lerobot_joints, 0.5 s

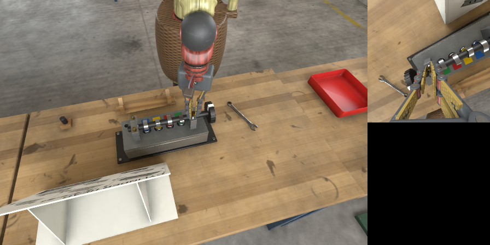R joints -8 16 32 90 0 42 -168, 596 77 165, 1 0 -100, -8 -100 0, 11. Torso joints 255. Base. Camera 1027 107 705, -57 -8 -82, -14 99 -1
{"j1.pos": -7.8, "j2.pos": 15.5, "j3.pos": 32.1, "j4.pos": 89.9, "j5.pos": -0.2, "j6.pos": 41.8, "j7.pos": -167.6, "grip.pos": 8, "t1.pos": 255.1, "forward.pos": 0.0, "left.pos": 0.0, "turn_left.pos": 0.0}

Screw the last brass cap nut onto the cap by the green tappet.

{"j1.pos": -7.5, "j2.pos": 15.9, "j3.pos": 32.3, "j4.pos": 89.8, "j5.pos": -0.2, "j6.pos": 41.3, "j7.pos": -167.8, "grip.pos": 0, "t1.pos": 255.1, "forward.pos": 0.0, "left.pos": 0.0, "turn_left.pos": 0.0}
